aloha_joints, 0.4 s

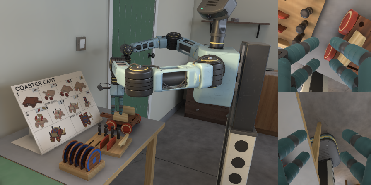R joints 110 35 -120 78 -71 76 -37, 561 -223 158, 1 -1 -100, -30 -95 0, 47, tips 19 -32 131, 19 32 131, -19 31 131, -19 -31 131. L joints 84 43 -86 104 -94 91 -7, 465 152 131, -1 0 -100, 39 -92 0, 14, tips 19 15 131, 19 -15 131, -19 -15 131, -19 15 131. Torso joints 684. Base. Camera 91 1117 533, 26 -92 -28, -96 -28 5
[1.469, 0.751, -1.507, 1.809, -1.641, 1.586, -0.120, 0.12, 0.019, 0.015, 0.131, 0.019, -0.015, 0.131, -0.019, -0.015, 0.131, -0.019, 0.015, 0.131, 1.921, 0.619, -2.089, 1.359, -1.233, 1.335, -0.639, 0.42, 0.019, -0.032, 0.131, 0.019, 0.032, 0.131, -0.019, 0.031, 0.131, -0.019, -0.031, 0.131, 0.684, 0.000, 0.000, 0.000]

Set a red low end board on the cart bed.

[1.445, 0.872, -1.501, 1.838, -1.658, 1.569, 0.128, 0.12, 0.019, 0.015, 0.131, 0.019, -0.015, 0.131, -0.019, -0.015, 0.131, -0.019, 0.015, 0.132, 1.921, 0.619, -2.089, 1.359, -1.233, 1.335, -0.639, 0.42, 0.019, -0.032, 0.131, 0.019, 0.032, 0.131, -0.019, 0.031, 0.131, -0.019, -0.031, 0.131, 0.684, 0.000, 0.000, 0.000]
